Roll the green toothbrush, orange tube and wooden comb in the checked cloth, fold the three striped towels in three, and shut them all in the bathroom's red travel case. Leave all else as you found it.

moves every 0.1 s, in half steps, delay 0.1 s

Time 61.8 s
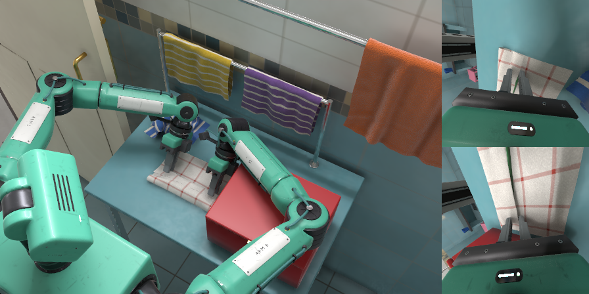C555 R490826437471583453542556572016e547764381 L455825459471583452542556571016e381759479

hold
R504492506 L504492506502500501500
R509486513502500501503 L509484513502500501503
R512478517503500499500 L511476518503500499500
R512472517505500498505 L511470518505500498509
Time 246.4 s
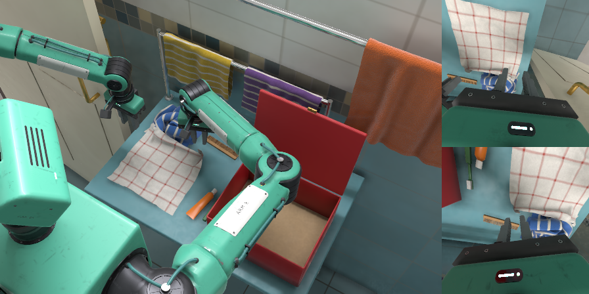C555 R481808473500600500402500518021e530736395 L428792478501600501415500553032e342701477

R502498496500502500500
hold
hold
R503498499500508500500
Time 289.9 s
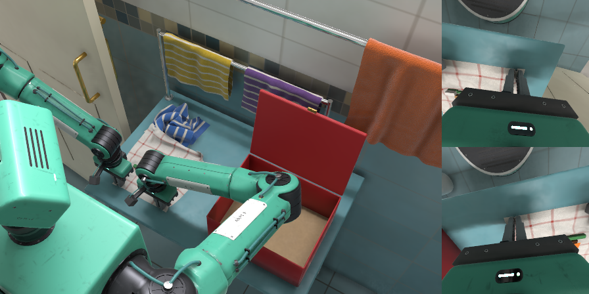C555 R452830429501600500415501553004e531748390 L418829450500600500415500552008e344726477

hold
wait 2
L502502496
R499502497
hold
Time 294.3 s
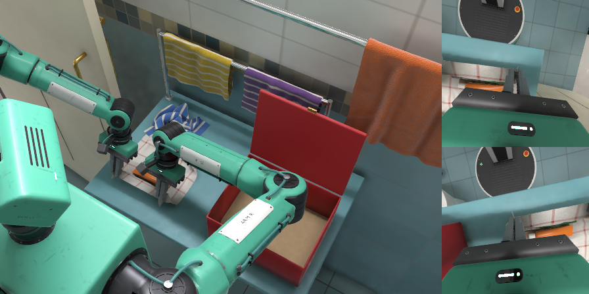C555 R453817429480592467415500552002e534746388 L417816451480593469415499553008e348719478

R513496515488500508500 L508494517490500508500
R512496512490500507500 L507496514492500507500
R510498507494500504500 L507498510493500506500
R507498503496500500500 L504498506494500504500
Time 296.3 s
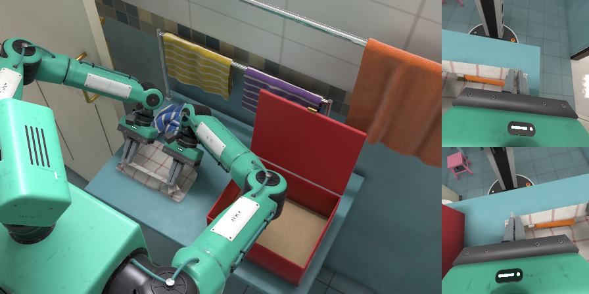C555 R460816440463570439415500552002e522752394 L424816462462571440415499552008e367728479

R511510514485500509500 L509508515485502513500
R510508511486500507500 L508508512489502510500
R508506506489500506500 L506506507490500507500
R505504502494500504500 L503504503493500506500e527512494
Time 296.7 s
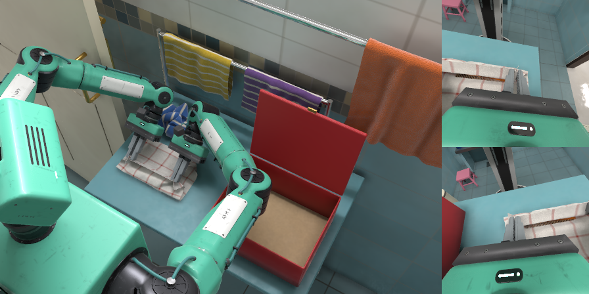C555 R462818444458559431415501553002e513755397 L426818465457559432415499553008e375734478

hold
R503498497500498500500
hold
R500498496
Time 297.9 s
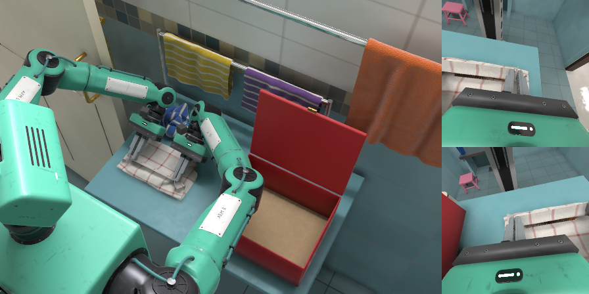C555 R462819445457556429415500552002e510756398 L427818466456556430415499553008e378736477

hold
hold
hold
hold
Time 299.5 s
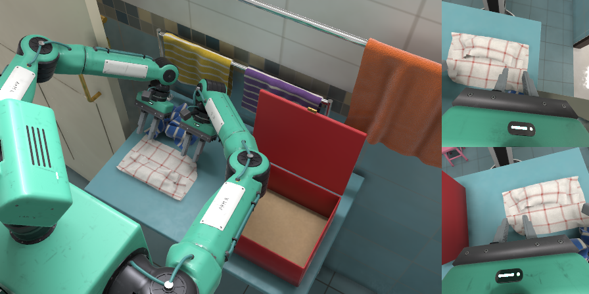C555 R473812461469580449415501552032e514743402 L436811483469581450415500553032e377724480

R508494510529500485500 L508494512528500482500
R509498509527500484500 L508496510527500484500e471478502
R507498508527502484500e528476491 L507498510527500484500e474478504
R506500507527502484500 L505500509527500484500e471482500
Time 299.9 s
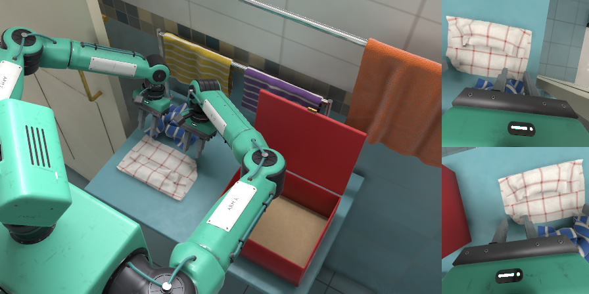C555 R474812464480592467415500552035e522738399 L438810487480593468415500553035e369719480

R506500507526500486500 L503502508527500484500e476488500
R505504504526500486500 L502504505527500484500
R505504504524500485500 L505502504524500485500
R504504502521500488500 L504504502519500487500
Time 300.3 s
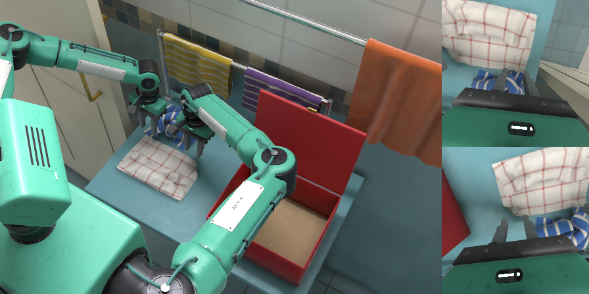C555 R476812466492599487415500553035e528733397 L439811489492599487415500553035e362715480

R503504499516500490500 L502504501516500490500
R501502498510500493500 L501502498511500494500
R501500498505500498500 L501498498506500496500
R502498496503500499500 L501498498
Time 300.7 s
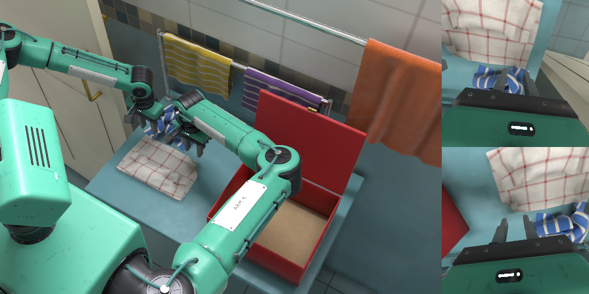C555 R476813467500600499415500553035e530731396 L439812490499600500415500553035e358714480

R502498496
hold
R499498497500500500493
R488504492
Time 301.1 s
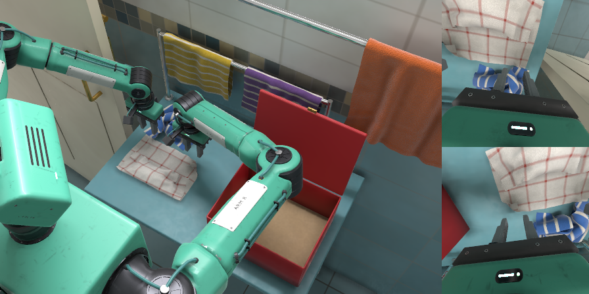C555 R476814467500600500415500553035e531731396 L439812490500600500415500553035e357714480

R476510485500500500487
R467518481
R463526481500500500491
R469534482
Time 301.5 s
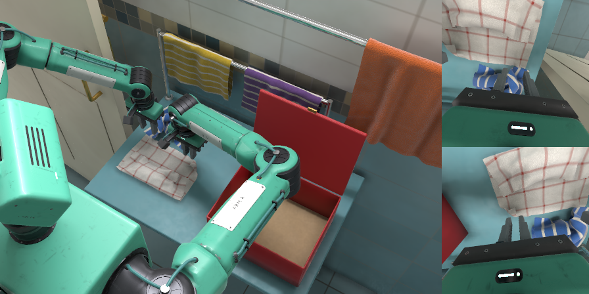C555 R472816465500600500415500553016e529733397 L439812490500600500415500553035e357714480

R480536486
R492536490
R497534492
R500526496
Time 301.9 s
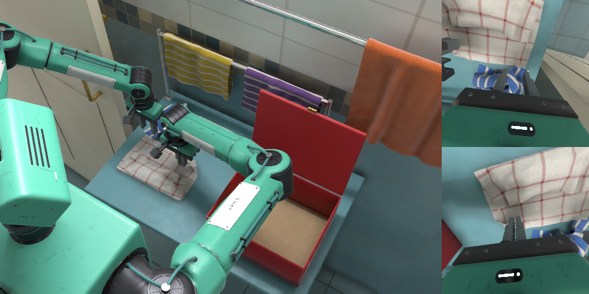C555 R467824462500600499415501553004e526737397 L439812490500600500415500553035e357714480

R499518497
R501510498
hold
hold
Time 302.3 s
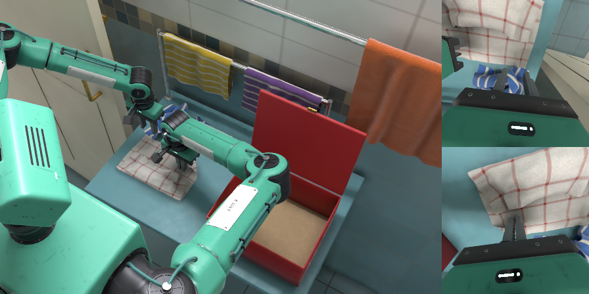C555 R466829462500600500415500553004e525740397 L439812490500600500415500553035e357714480

hold
R509496500502500501500 L499500497
R519496502 L499502497
R529496504 L500504496499498502500
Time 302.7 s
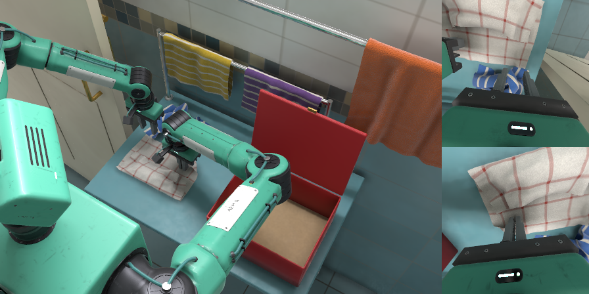C555 R468829462500600500415500553004e525740397 L439813490500600500415500553035e357714480

R535498505 L500504496
R539498507 L499504497
R541498506 L499506497e506500501
R543496506 L500506496
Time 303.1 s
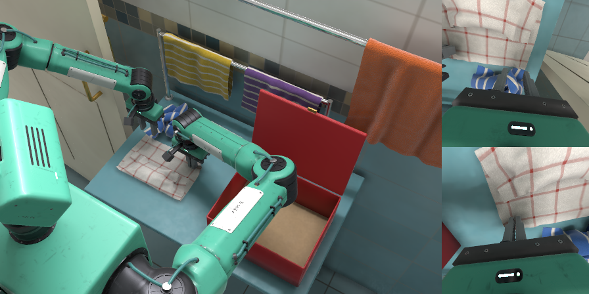C555 R475829464500600500415500553004e528740395 L439814489500600500415500552035e358715480

R543498506 L500504496
R538498504 L499504497
R525494503502500501509 L498504499
R511478505 L499506497
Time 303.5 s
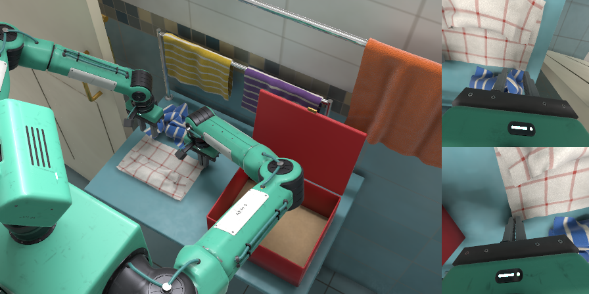C555 R484828466500600500415500553004e532739393 L439816489500600500415500552035e358715480

R501466503500500500515 L499506497
R493462501 L499506497
R488466501500500500508 L498506499
R480476500
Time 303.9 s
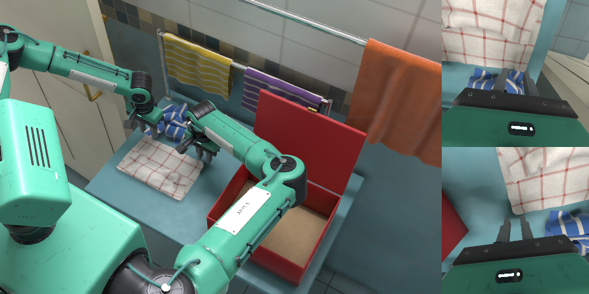C555 R484822467500600501415499553030e533736393 L438817489500600500415500552035e358716480

R474484499500500500504 L501502498
R477488498 L501500498
R481492498
R490494498 L499498497
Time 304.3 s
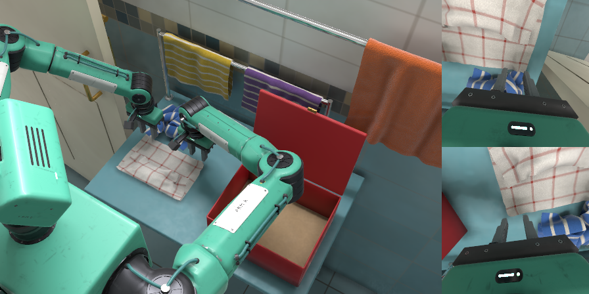C555 R479819467500600500415499553035e531734395 L438818490500600500415500552035e359717480

hold
hold
hold
R499508497 L502506495
R498518499500498500500 L505514494
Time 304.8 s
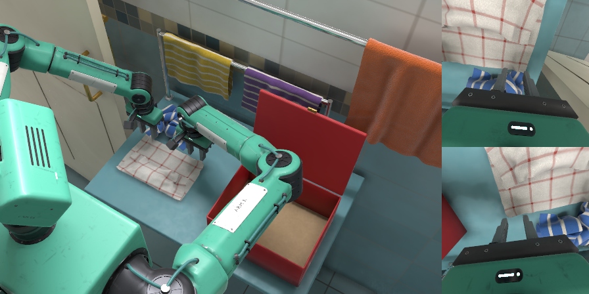C555 R478819467500600500415499553035e531734395 L438818490500600500415500552035e359717480

R496526500 L508524493
R494530499500498500500 L508528493
R494530499 L508528493501498498500
R496526500501498498500 L508524493
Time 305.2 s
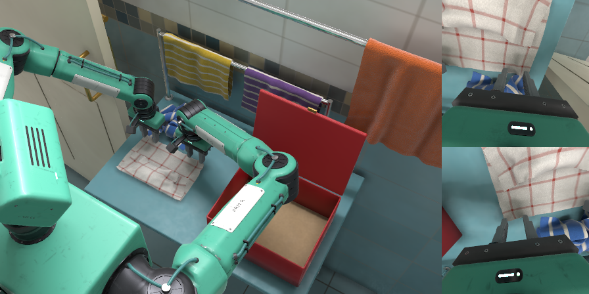C555 R477824468499600500414500552035e528737396 L439823489499600500415500552035e361720480

R496520500 L506516492e520510500
R496512498 L505510494
R499504497500500500500 L502504496
hold
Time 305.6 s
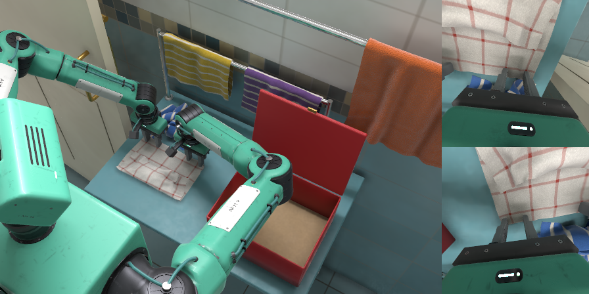C555 R476829468500600500414500551035e526740396 L441828488500600500414500551035e363722480

L499498497502500501497
L501498498502500501496
R501498498 L501498498500500500500
L501498498500500500503
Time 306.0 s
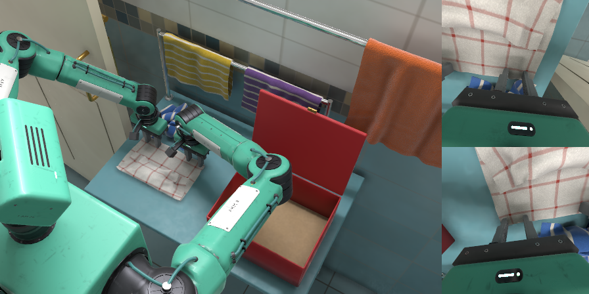C555 R476829468500600500414500551035e526740397 L441828488500600500414500551031e364722480

hold
hold
hold
R501500498 L499500497
R501502498 L499502497
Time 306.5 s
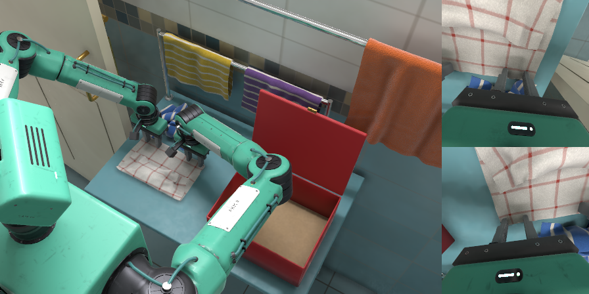C555 R476829468500600500414500551035e526740397 L441828488500600500414500551034e364722480

R499504497 L499504497
R500504496 L501504498
R502504496 L502504496
R501506498
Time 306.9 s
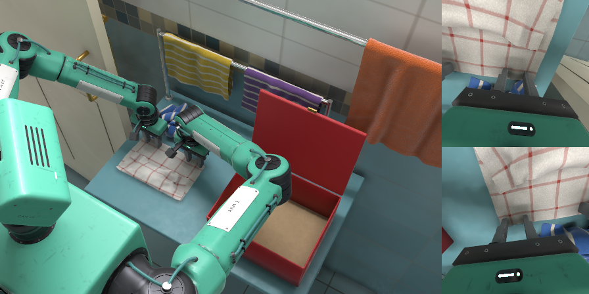C555 R476830468500600500414500551035e525741397 L441829488500600500414500551034e364723480

hold
R502504496500500500494 L501504498500500500494
R501504498
R498504499499500502495 L502504496499500502495
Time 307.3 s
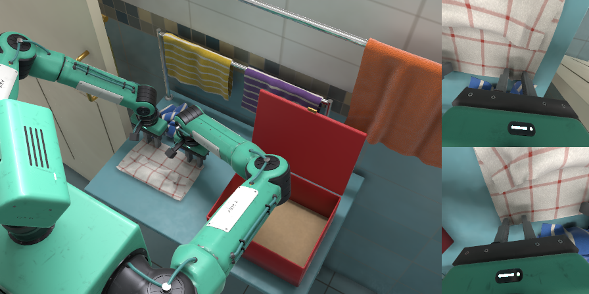C555 R476830468501600500414501551029e525741397 L441829488501600501414500551028e364723480

hold
R498506499500500500494 L502504496500500500495
R496504498 L502504495
R496504498502500501495 L502504495500500500495
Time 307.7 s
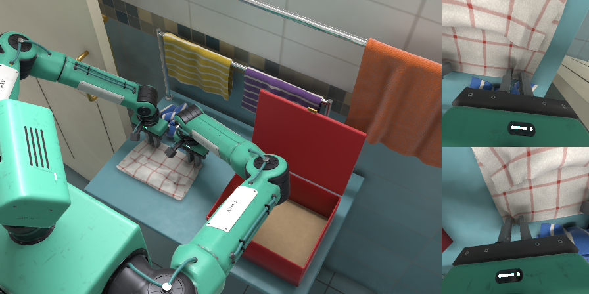C555 R475830469501600500414501551018e524741397 L441829487501600501414500551018e364723480

hold
R499504497499500502493 L502504495499500502493
R496504498499500502493 L504502495499500502493
R496504500500500500495 L504504495
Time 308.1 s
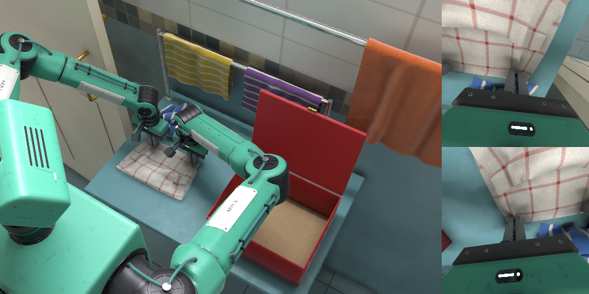C555 R475830469500600500414500551003e524741397 L442829487500600500414500551004e365723480

L502504496500500500495
hold
L500502496
R499506497
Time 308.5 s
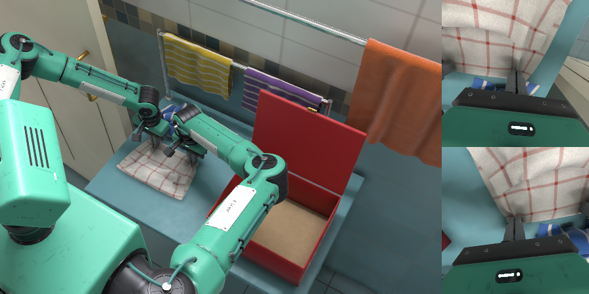C555 R474830469501600500414501551002e524741398 L443829487500600500414500551002e365723480

hold
hold
hold
R500498496 L497496497500500500500
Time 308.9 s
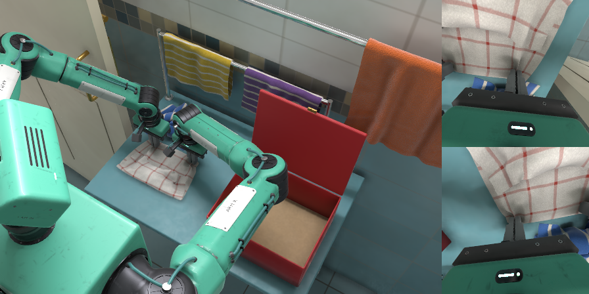C555 R474830469501600500414501551002e523741398 L443829487500600501414500551002e365723480

R499490493502500501500 L497488497501500498500
R498480490505500498500 L495478496503500497500
R497470488508500497500 L494470493506500496500
R496468485509500495500 L493470490509500495500
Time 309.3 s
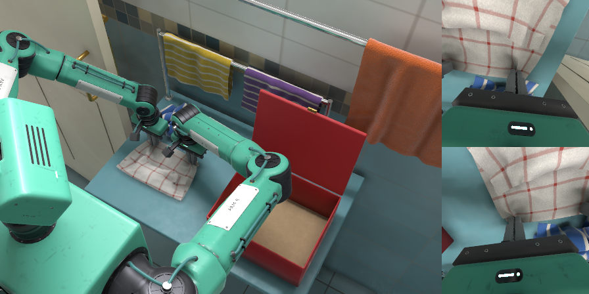C555 R474828468502600502414500551002e525739397 L442826486502600502414500551002e363722480

R496470485509500495500 L493470490509500495500
R496470485511500494500 L492470488511500494500
R494470484515500491500 L491470487515500491500
R493472481516500490500 L490472484518500490500
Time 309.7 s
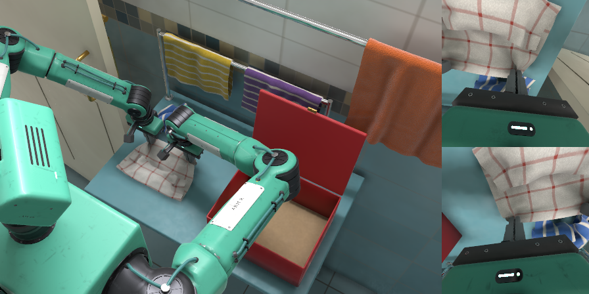C555 R473821465506599511414499551002e529734396 L440820484507599510414501551002e358718480

R493472481517500488500 L488472483518498489500
R491476481518500489500 L489476482518498489500e477492496
R491478481518500489500 L489478482520500489500e477494496
R491482476518502489500 L489480480520500489500e476504496
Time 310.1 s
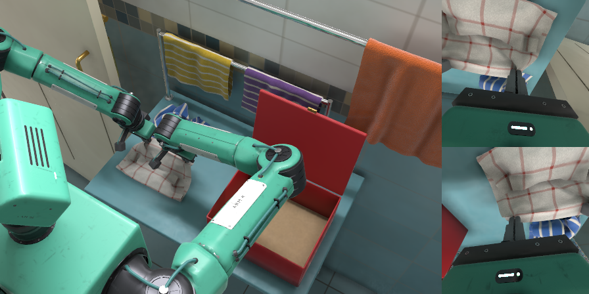C555 R470816462514596524414500550002e532729396 L438815481515596523414501551002e351715479

R489484475518502489500 L487484476518500490500e476506496
R486486472517500488500 L484486473518500490500
R486486472517500488500 L484488473518500490500
R485492469516500490500 L484492473518500489500
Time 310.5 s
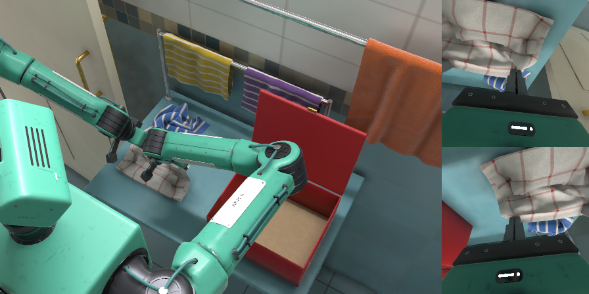C555 R467812457522590537414500551002e532727396 L435811476523591536414501552002e345716478

R486494472518500490500 L484492473518498489500
R486498472518502489500 L484496473518498490500
R486500472517502488500 L484502473518500490500
R485504471516500490500 L484506473518500490500e492530494
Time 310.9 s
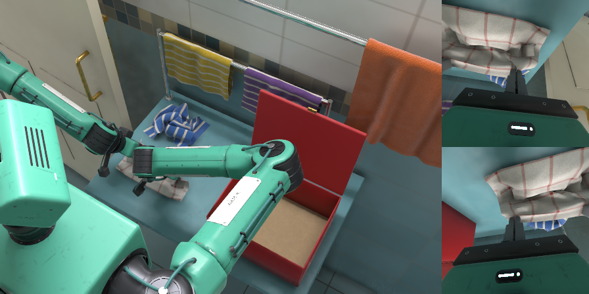C555 R464811452529583548414500551002e529728397 L432810470530583547414502552002e340721476

R486508474516500490500 L483508475518500490500e494528495
R489510475514500489500 L485508476517500492500e498530495
R491510476513500491500 L486510478514498493500
R491508481510502493500 L490508482510498493500
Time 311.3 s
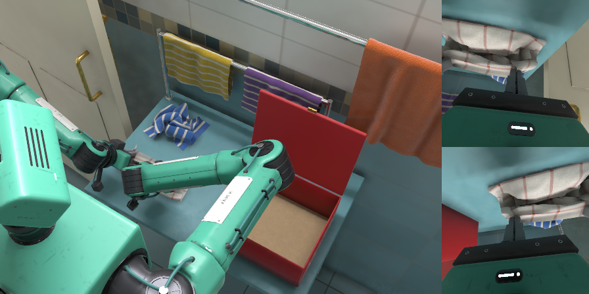C555 R461813447534574557414501551002e525731400 L428812465536574557414501552002e338728475

R495506487506502496500 L494506489506500496500e489526491
L496504494
hold
R502500496500500500500
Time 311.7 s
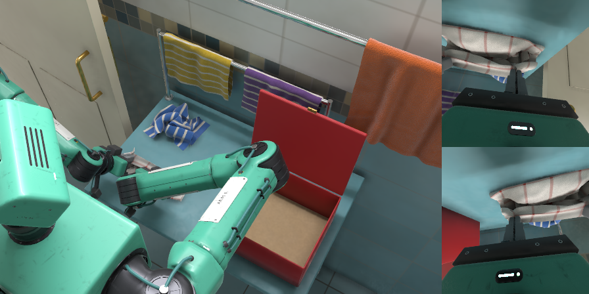C555 R460814445536571560414501551002e522733401 L427813463538571559415502552002e337733473

hold
hold
R500500496503500497500 L497500497504498500500
R497500492506500496500 L494502493508498497500
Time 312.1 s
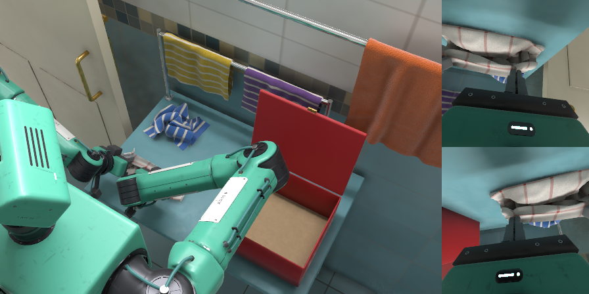C555 R460815445536571561414501551002e522733401 L427813463538571560415502552002e336733473

R495502487508502493500 L492504488511500494500
R494504484510502492500 L491506485513500495500
R492504483513502491500 L490506484514500493500
R494502484512500492500 L491504485514498493500e494534489
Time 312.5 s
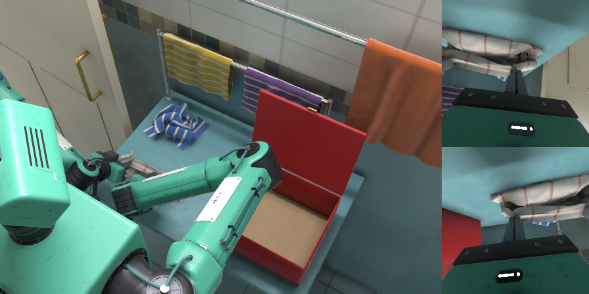C555 R458815442540564565414501551002e518736402 L426814461541564565414501552002e336737472

R493502486512500492500e476506509 L491504487513498495500e489536486
R495502487510502493500e472500514 L492504488511500494500e489528486
R496500489507502494500e475494513 L493504490509500495500e493520490
R497500492504500495500e480492511 L496502494505500498500
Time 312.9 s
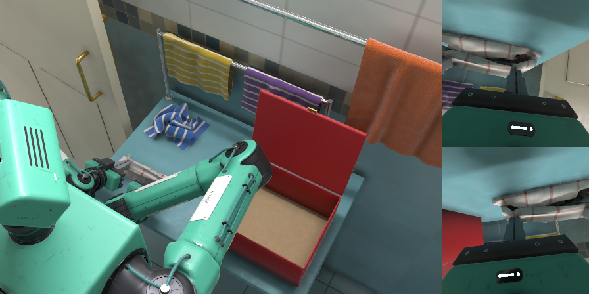C555 R457816440544556570414502552002e513737404 L424815458544556570415501552002e334744470

Re488490508
L499500497502498501500
hold
L499500497500500500500
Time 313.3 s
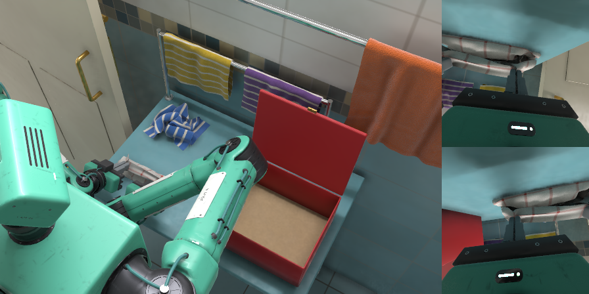C555 R456816439544555571414502551002e510736406 L424815458544554572414501551002e334745469

hold
L501498498
R502498496502502501519 L499498497500500500519
R499502488504502500500 L498500490503500499500
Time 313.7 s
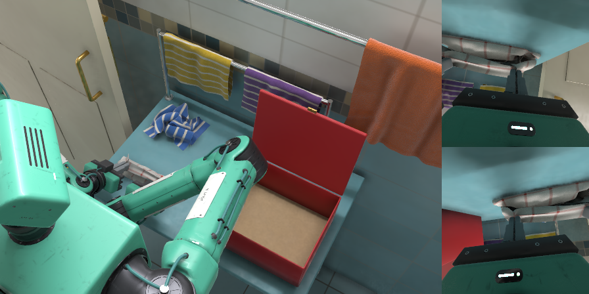C555 R456816439544555571414502552004e510736406 L424816458544554572414501552006e334746469

R490502478504500500514 L492502479503500499511
R478496461497500503500 L478496461497500503500
R469488447490500507503 L468486450489500506504
R475480454484500510500 L471478458484500510500
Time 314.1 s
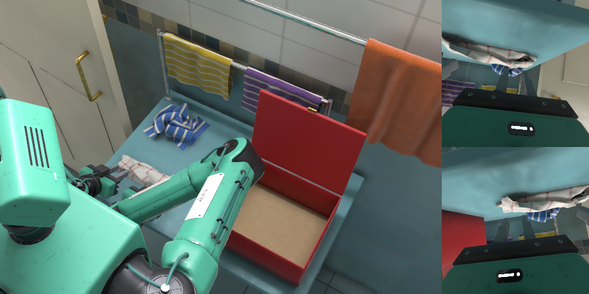C555 R453816433544556570415501552032e508738406 L420815452543556571414501552032e333747468

R487476470480502515503 L478476475480500515500
R501474483478504519500 L486474492478502519500
R507474485478506521503e556486479 L490472498478506521505
R508472486477508522500 L489472500477508522500
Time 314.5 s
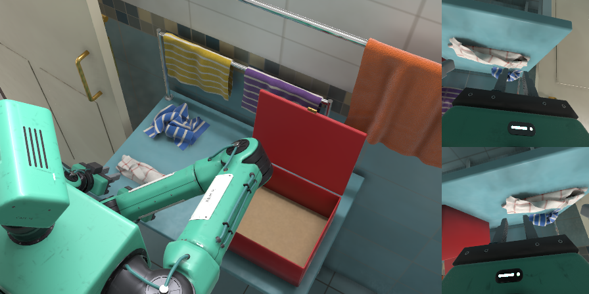C555 R451811427537571560416499554038e513735405 L416810448537571561415499553037e328742467

R510472487478510525503 L488474501478510525503
R510474487478512525500 L488476503478512525500
R512478488479512523500 L488478503479512523500
R512484492479512521500 L491482505479514521500
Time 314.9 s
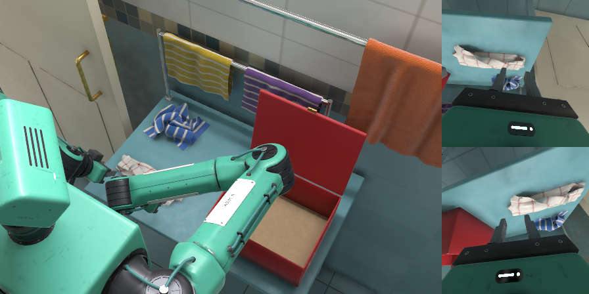C555 R453806425527586544421494561040e526733399 L413805449527585545420494560040e324730469

R515486496480514520505 L494484508479514521505
R520486500481516518500 L496486514480514520500e499452506
R522488505483518519500 L499488517480516520500e504460506
R525490509482518520500 L503490523480518520500e506466507
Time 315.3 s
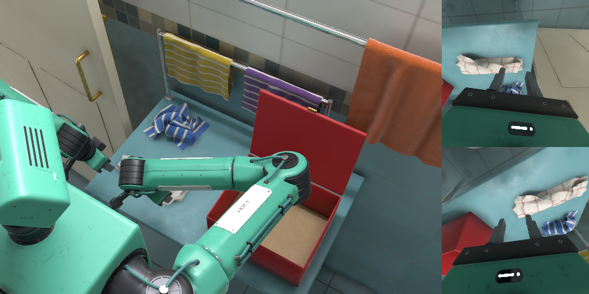C555 R457803425518594528429493570045e535732393 L412802451518594529429492570045e322720469

R527490512481518518504 L506490527481520518504e512470508
R527492514482518516500 L506492525482518516500
R522494514485518513500 L505494522484516515500
R517496510489514510500 L505494518489512510500
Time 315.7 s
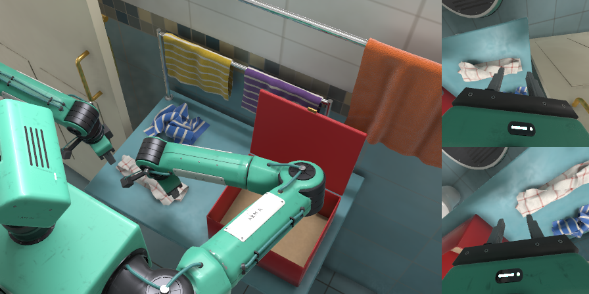C555 R462801428508599513441494580049e542732386 L413801457508599513440494580049e324714470

R513498506492508507500 L506496511493508506500
L502498505497504503500
R503498499
L499498497500500500500
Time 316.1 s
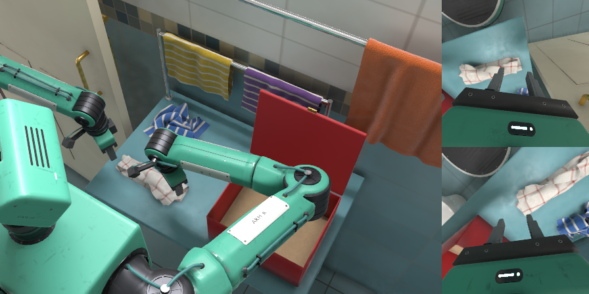C555 R464801430504600508445496584049e544733384 L414800460505600508445496583049e326712471

hold
R502498496500502500503 L503498497500502500495
R507498494500506500500 L516502498499506502500
R515498491499508502500 L532506497496512505489
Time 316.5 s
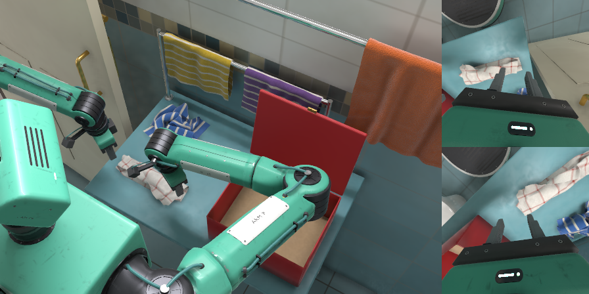C555 R464801430505600508446496584052e544733384 L414800460505600507446496584044e326712472

R524496491499512502500 L548512495493518506500
R529494489499516502503 L560518494493522506488e579504529
R527490488498516504500 L561522490493522506500e585504525
R527486488497516503500 L560522488494520504492
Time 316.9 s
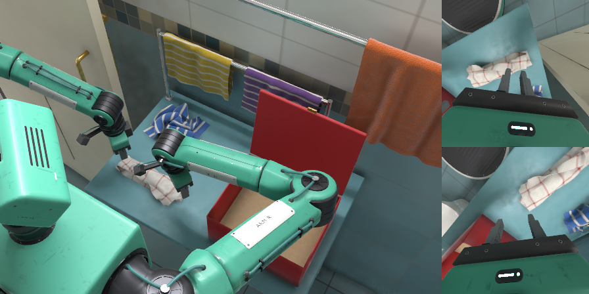C555 R469800428504600506455496589055e547733380 L425804459501600502458499591021e339713476

R526482490497516503500 L558524484497518501500
R525480489496514505504 L558528482500518500494
R525476489494512504500 L557534480500518500500
R525472489494512504500 L553536480501514498495
